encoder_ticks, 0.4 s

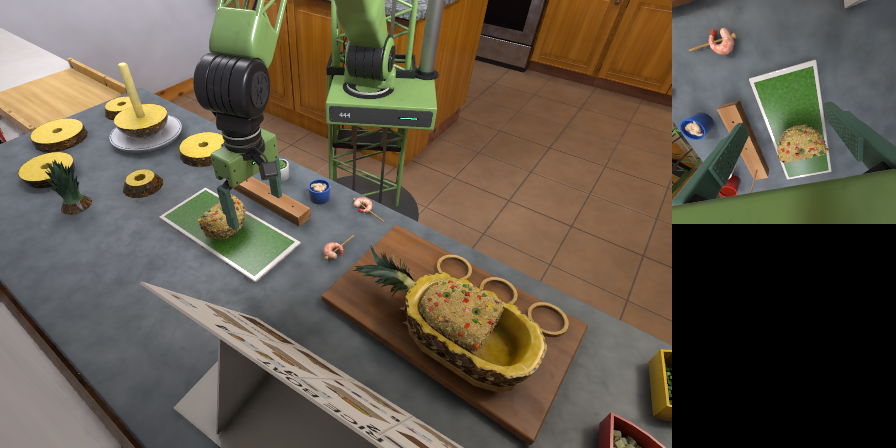R joints 12 34 100 0 45 -72, 829 -169 120, 0 0 -100, 86 -51 0, 104. Torso joints 580. Base. Camera 1417 64 650, -72 -9 -69, -12 99 -1
2190,2440,3191,2051,2560,1229,104,580,0,0,2048

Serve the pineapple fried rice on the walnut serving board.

2261,2437,3218,2047,2537,1159,104,580,0,0,2048
